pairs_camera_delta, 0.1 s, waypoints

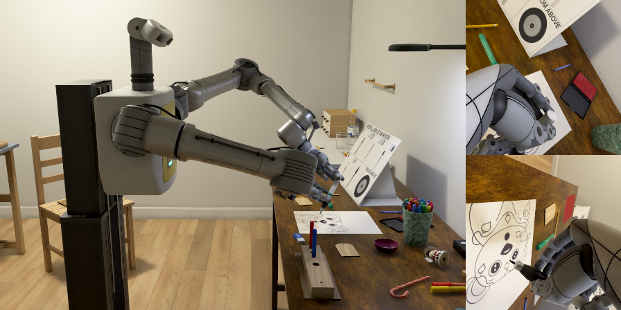R 319 153 1604, 80 52 28, -30 -5 95, 15, tips 16 35 134, 24 65 135, 7 66 135, -11 64 132. L 370 81 1621, 55 64 -53, -39 -36 -85, 11, tips 16 -35 134, 26 -62 135, 6 -64 135, -11 -46 60. Base. Camera 622, -1 -97 -23

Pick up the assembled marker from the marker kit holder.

R: position x=+0 y=+0 z=+0 rotation rx=+0.0 ry=+0.2 rz=+0.4 grip=+6 thumb thumb_x=+0 thumb_y=-3 thumb_z=+0 index index_x=+0 index_y=+4 index_z=+0 middle middle_x=+0 middle_y=+4 middle_z=+0 ring ring_x=+0 ring_y=+4 ring_z=+0 | L: position x=-1 y=+0 z=+0 rotation rx=+0.2 ry=-0.3 rz=+0.7 grip=-11 thumb thumb_x=-2 thumb_y=-16 thumb_z=-6 index index_x=-1 index_y=+6 index_z=-2 middle middle_x=+0 middle_y=+10 middle_z=-5 ring ring_x=+0 ring_y=+1 ring_z=+1 | base forward=+0 left=-1 turn_left=+0.0
